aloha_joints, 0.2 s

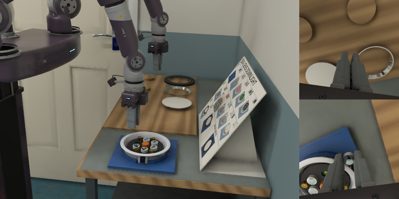R joints -32 43 39 78 1 20 35, 396 27 70, 0 1 -100, 7 100 1, 21. L joints 46 39 28 84 1 29 -66, 353 493 140, 0 -1 -100, 33 95 -1, 7. Torso joints 809. Base. Camera 718 -951 553, -25 90 -36, 96 28 4
[0.807, 0.686, 0.483, 1.474, 0.012, 0.501, -1.149, 0.07, -0.564, 0.752, 0.678, 1.363, 0.026, 0.341, 0.610, 0.22, 0.809, 0.000, 0.000, 0.000]

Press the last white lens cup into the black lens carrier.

[0.807, 0.685, 0.483, 1.474, 0.012, 0.500, -1.150, 0.09, -0.445, 0.762, 0.677, 1.356, -0.003, 0.336, 0.703, 0.17, 0.809, 0.000, 0.000, 0.000]
